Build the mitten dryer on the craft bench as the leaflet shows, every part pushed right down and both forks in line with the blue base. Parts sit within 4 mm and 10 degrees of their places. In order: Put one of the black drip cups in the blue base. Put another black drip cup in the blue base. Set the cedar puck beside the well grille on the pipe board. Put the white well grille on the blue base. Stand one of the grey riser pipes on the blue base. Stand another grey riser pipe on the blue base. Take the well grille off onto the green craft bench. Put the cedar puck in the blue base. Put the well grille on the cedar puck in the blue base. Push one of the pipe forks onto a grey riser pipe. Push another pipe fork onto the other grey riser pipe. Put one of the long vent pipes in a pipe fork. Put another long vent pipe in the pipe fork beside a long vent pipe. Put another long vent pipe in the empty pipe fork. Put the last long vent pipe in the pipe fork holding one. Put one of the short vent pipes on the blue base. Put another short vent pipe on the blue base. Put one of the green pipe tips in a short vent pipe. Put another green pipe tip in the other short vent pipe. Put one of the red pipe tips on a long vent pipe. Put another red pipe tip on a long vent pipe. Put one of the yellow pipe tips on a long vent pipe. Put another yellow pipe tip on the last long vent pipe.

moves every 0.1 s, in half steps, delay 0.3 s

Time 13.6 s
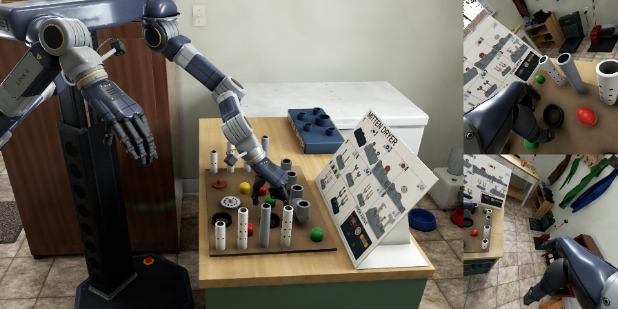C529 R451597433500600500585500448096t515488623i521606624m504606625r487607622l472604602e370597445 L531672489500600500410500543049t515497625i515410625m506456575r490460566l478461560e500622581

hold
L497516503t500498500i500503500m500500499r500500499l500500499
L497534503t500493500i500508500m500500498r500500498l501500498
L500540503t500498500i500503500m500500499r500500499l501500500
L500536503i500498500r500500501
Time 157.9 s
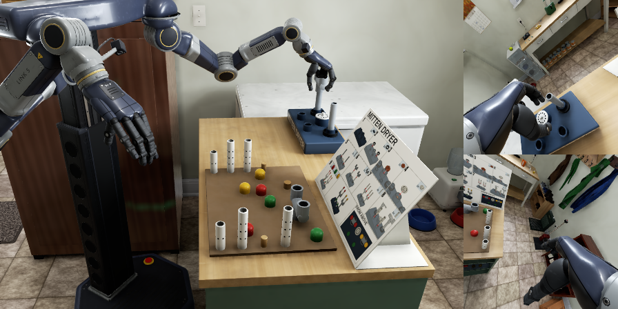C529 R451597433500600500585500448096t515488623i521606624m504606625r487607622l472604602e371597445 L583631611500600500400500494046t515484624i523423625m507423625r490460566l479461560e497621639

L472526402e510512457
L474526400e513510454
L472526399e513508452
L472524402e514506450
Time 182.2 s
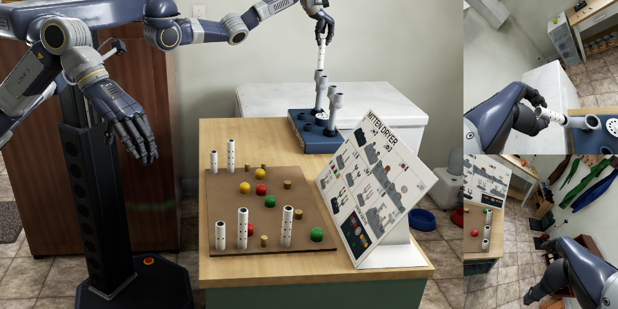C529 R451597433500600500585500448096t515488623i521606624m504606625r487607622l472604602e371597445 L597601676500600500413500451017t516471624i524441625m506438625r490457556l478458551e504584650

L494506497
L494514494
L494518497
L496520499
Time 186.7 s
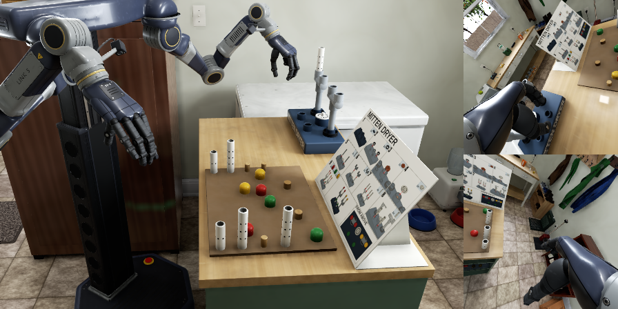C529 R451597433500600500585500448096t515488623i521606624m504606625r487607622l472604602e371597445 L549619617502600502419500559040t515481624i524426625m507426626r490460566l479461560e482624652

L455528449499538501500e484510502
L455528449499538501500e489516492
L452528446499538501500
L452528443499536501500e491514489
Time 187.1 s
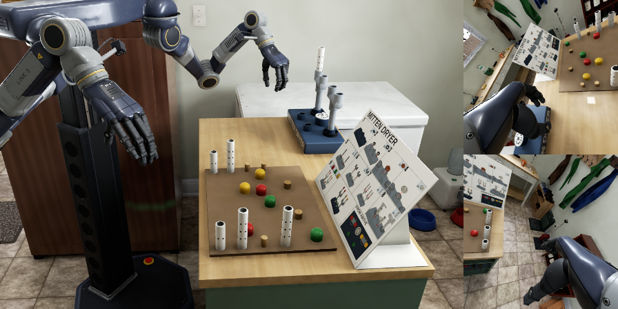C529 R451597433500600500585500448096t515488623i521606624m504606625r487607622l472604602e371597445 L538626604502600501442500582040t515481624i524426625m507426626r490460566l479461560e477629650

L451530442499536501500e490506499
L449530443500538500500e493508496
L448532439500538500500e497516483
L443534435499538501500e498520473
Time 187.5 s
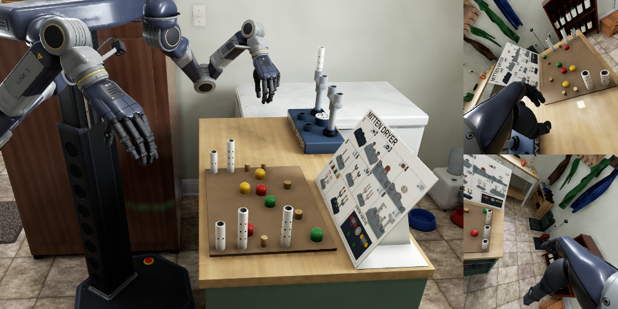C529 R451597433500600500585500448096t515488623i521606624m504606625r487607622l472604602e371597445 L529631592501600501464500593040t515481624i524426625m507426626r490460566l479461560e476632648

L441536432499536501500e498522470
L439538428499534501500e498520470
L442536431499532501500
L449530443500524500500
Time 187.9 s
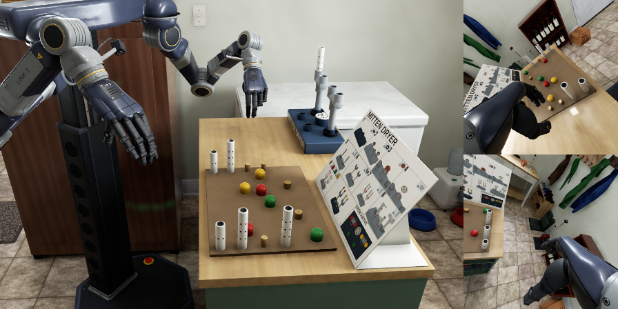C529 R451597433500600500585500448096t515488623i521606624m504606625r487607622l472604602e371597445 L516640576501600500496500600040t515481624i524426625m507426626r490460566l479461560e474636643

L462522458500516500500
L475514474500510500500
L483508483499506501500
L490504490
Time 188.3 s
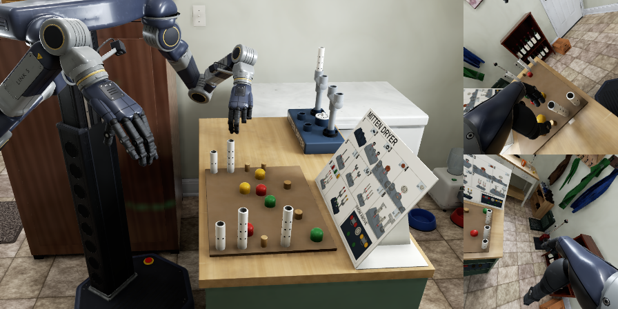C529 R451597433500600500585500448096t515488623i521606624m504606625r487607622l472604602e371597445 L505647563500600501515499599040t515481624i524426625m507426626r490460566l479461560e474640638

L494502494499502499500
hold
hold
hold
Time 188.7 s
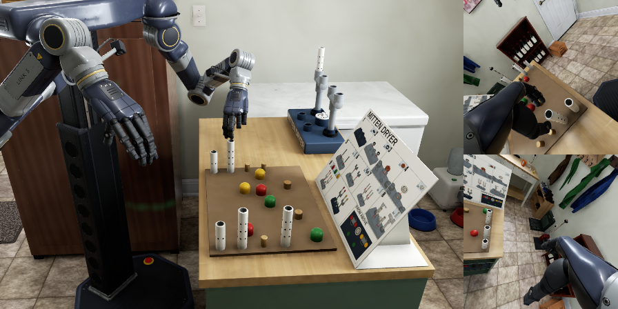C529 R451597433500600500585500448096t515488623i521606624m504606625r487607622l472604602e371597445 L502648560500600500518500598040t515481624i524426625m507426626r490460566l479461560e474641636

hold
hold
L500502506
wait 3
L499516501t500498499m500501499
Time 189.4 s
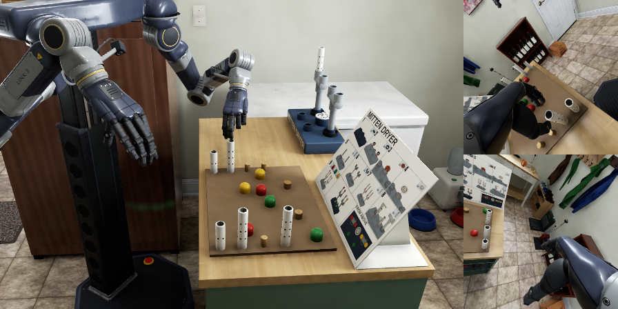C529 R451597433500600500585500448096t515488623i521606624m504606625r487607622l472604602e371597445 L503649561500600500518500598040t515481624i524426625m507426626r490460566l479461560e473641636

L499532501t500494499i499502500m500504499r500500499l500500499
L499538501t500499500i500502500m500501500r500501500l501500500
L499538501t500496500i500502500m500502500r500500499
L500530500t500502500m500499500r500500501
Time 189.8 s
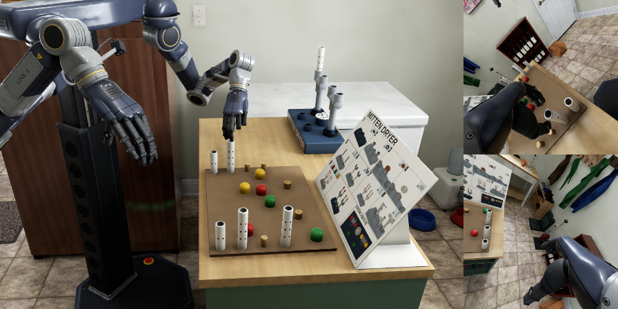C529 R451597433500600500585500448096t515488623i521606624m504606625r487607622l472604602e371597445 L503651561500600500519500598038t515479624i524426625m506427625r490460566l479461560e470642636

L499520501t500501500
L500510503
hold
L499500501
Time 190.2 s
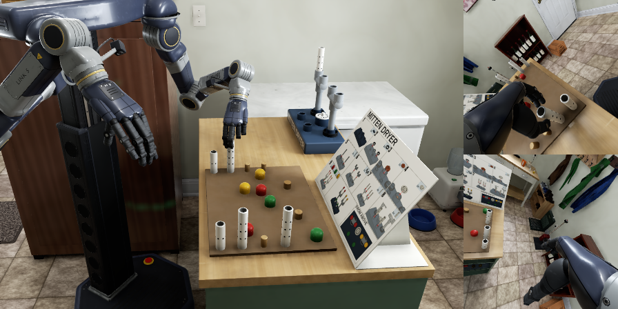C529 R451597433500600500585500448096t515488623i521606624m504606625r487607622l472604602e371597445 L503659560500600500519500598034t515477624i524428625m506428625r490460566l479461559e465645634

hold
Lt500497500i500503500m500504500
Lt500496500i500504500
L499502501i500504500m500504500
Lt500497500i500504500m500504500
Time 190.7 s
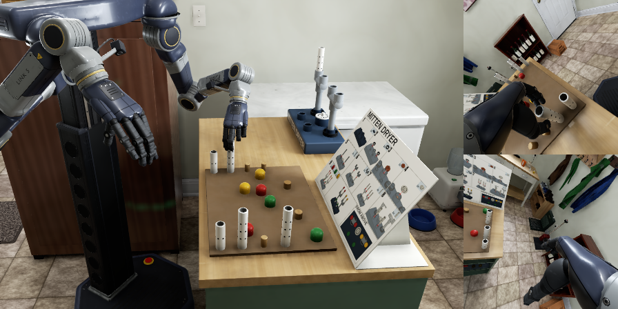C529 R451597433500600500585500448096t515488623i521606624m504606625r487607622l472604602e371597445 L503660560500600500518500598034t515478624i524429625m507428625r490460566l479461560e465645634

Lt500497500i500504500m500504500
Li500504500m500504500
Lt500497500i500504500m500504500
Lt500497500i500504500m500504500
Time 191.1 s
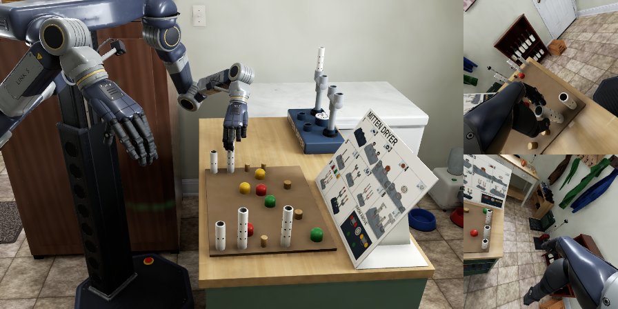C529 R451597433500600500585500448096t515488623i521606624m504606625r487607622l472604602e371597445 L503660560500600500518500598024t515473624i524434625m506434625r490460566l479461560e465645634

Lt500501500i500505500m500505500
L499496504t500498500i500501500m500501500
L499484504t501491498i499502499m500502499r500500498l500500498e519490509
L499472501t501484496i499503498m499503498r500500497l500500497
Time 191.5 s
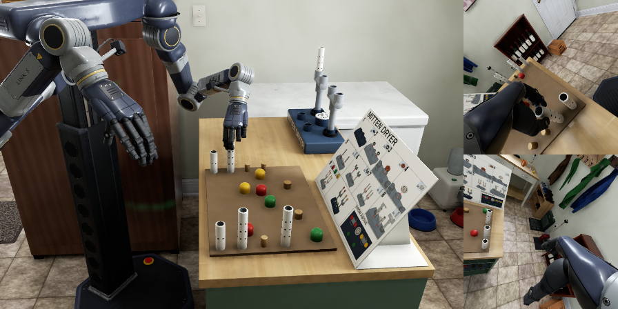C529 R451597433500600500585500448096t515488623i521606624m504606625r487607622l472604602e371597445 L503660560500600500518500598020t515473624i524438626m507438625r490460566l479461560e465645634

L499478501i499505498m499505497r500500497
Lt501486496i499508498m500508497r500500497l501500497
Lt501487497m500508497r500500497
Lr500500497l501499498
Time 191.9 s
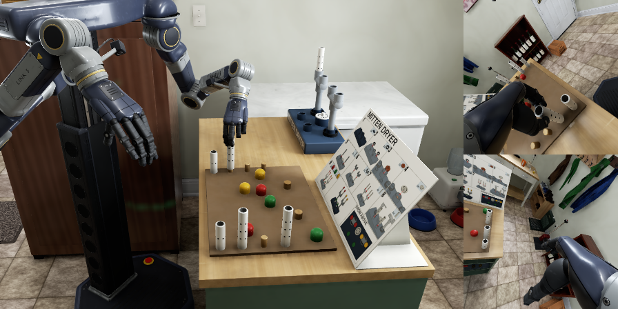C529 R451597433500600500585500448096t515488623i521606624m504606625r487607622l472604602e371597445 L503656560500600500518500598018t515470624i524437625m506437625r490460564l479461557e468644635

Lt501487496r500500497l500500498
hold
L499496501t501486496m500506498r500499497l500500498
L499476501
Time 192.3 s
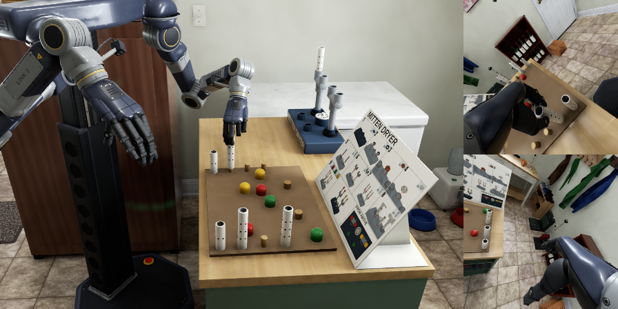C529 R451597433500600500585500448096t515488623i521606624m504606625r487607622l472604602e371597445 L503656560500600500518500598017t515470624i524438625m506438625r490460560l479461554e468644635

L500450503
L509428511500496500500m500507497r499499499l500499499
L517416522500494500500
L535418539500486500500
L552430555500478500500r500499499l500499499e538444544
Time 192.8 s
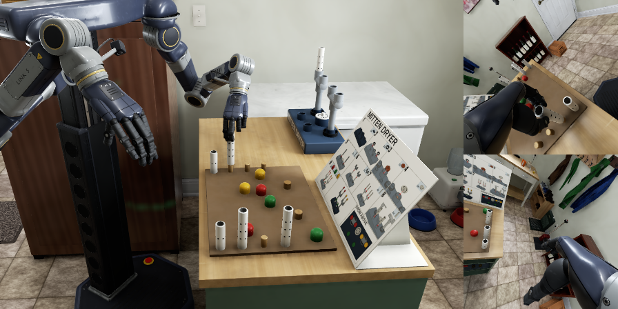C529 R451597433500600500585500448096t515488623i521606624m504606625r487607622l472604602e371597445 L503648561500600500518500598017t515470624i524438625m506438625r490459557l479460552e476640637

L561446567499472501500e520444558
L565458574499466501500e504458548
L565468571500464500500
L561474567500464500500
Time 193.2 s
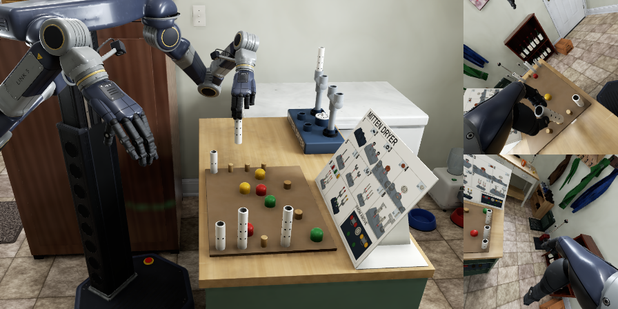C529 R451597433500600500585500448096t515488623i521606624m504606625r487607622l472604602e371597445 L512632570501600500506500600017t515470624i524438625m507438625r490458557l478459551e484629645

L558476561500464500500
L555478558501462499500
L551478557501462499500
L549480556500464500500e499478518
